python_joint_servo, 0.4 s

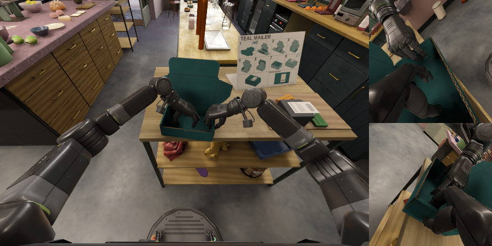R joints 48 38 -45 94 83 -71 -44, 479 -127 894, 7 7 -99, 18 98 8, 5, tips 16 32 124, 23 52 124, 6 52 124, -10 43 55, -22 41 52. L joints 64 16 -62 69 85 -75 -52, 507 -5 883, 0 3 -100, 8 100 3, 62, tips 15 -9 124, 24 -86 125, 6 -86 125, -10 -40 65, -21 -39 59. Torso joints 312. Base. Head 0 49. Camera 80 -1 1399, 64 0 -77, 0 -100 0
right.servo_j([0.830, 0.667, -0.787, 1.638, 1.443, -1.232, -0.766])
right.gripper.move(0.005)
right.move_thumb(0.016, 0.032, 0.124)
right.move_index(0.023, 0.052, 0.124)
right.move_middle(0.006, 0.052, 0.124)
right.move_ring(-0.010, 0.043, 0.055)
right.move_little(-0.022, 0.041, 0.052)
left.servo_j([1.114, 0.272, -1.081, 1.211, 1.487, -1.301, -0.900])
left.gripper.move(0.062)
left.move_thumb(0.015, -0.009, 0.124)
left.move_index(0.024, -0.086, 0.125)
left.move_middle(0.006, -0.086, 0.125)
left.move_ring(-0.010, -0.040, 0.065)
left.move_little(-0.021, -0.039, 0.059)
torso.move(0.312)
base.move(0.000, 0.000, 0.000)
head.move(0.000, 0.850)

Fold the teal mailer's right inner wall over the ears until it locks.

right.servo_j([0.811, 0.659, -0.799, 1.610, 1.441, -1.226, -0.785])
right.gripper.move(0.000)
right.move_thumb(0.016, 0.040, 0.123)
right.move_index(0.023, 0.050, 0.124)
right.move_middle(0.006, 0.049, 0.123)
right.move_ring(-0.010, 0.043, 0.056)
right.move_little(-0.021, 0.041, 0.052)
left.servo_j([1.220, 0.284, -1.168, 1.347, 1.335, -1.423, -0.493])
left.gripper.move(0.078)
left.move_thumb(0.015, -0.001, 0.124)
left.move_index(0.024, -0.093, 0.125)
left.move_middle(0.006, -0.093, 0.125)
base.move(0.000, 0.000, -0.001)
head.move(0.002, 0.849)
